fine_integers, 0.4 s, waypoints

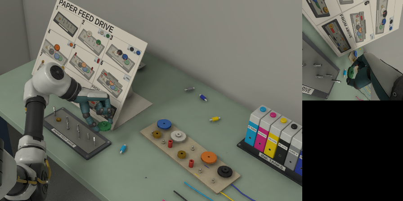R 484 -421 80, -42 -35 -84, 61 -80 3, 22, tips 14 21 124, 15 70 125, 6 45 63, -10 43 56, -22 42 51. Base. Camera -583 -401 1042, 77 -11 -63, -11 -99 5
48396,-42061,8011,26854,8934,-7798,2153,1399,2097,12425,1505,6998,12543,650,4502,6288,-984,4263,5623,-2206,4195,5133,0,0,0

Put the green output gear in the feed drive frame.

49344,-37009,5849,27617,7354,-8160,653,1529,3078,12232,1636,6013,12267,648,4499,6338,-999,4302,5656,-2106,4094,5233,19,7,0
